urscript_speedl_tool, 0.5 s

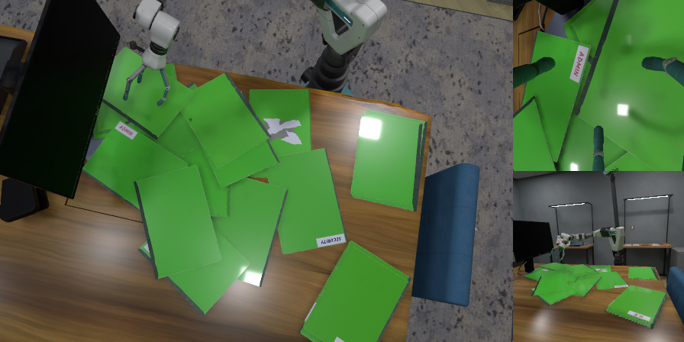R -417 1296 625, -46 78 -41, 59 62 52, 126, tips 0 -70 200, 60 35 199, -60 35 199. Base. Camera 1418, 1 97 25, 100 -1 0

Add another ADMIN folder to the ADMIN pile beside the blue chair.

speedl(in_tool([-0.122, -0.074, 0.141, -0.23, -0.17, -0.23]), a=5)
rq_move(70)
set_thumb([0.000, 0.000, 0.000])
set_index([0.000, 0.000, 0.000])
set_middle([0.000, 0.000, 0.000])
set_base([0.000, 0.000, 0.000])
